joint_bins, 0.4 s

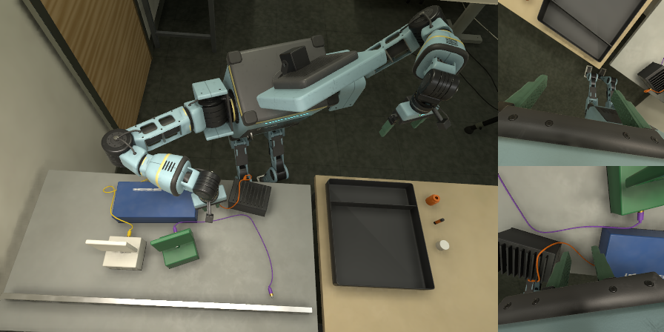R joints 142 79 -112 135 -83 90 -126, 344 -341 166, 0 0 -100, 2 -100 0, 36. L joints 21 135 35 108 142 -96 38, 350 306 434, 0 0 -100, 0 -100 0, 110. Torso joints 427. Base. Camera 701 -365 1234, -40 18 -90, 30 95 5

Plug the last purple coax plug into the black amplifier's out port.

116 70 131 77 136 111 131 84 129 128 128 128 128 128 128 255 128 128 128 128
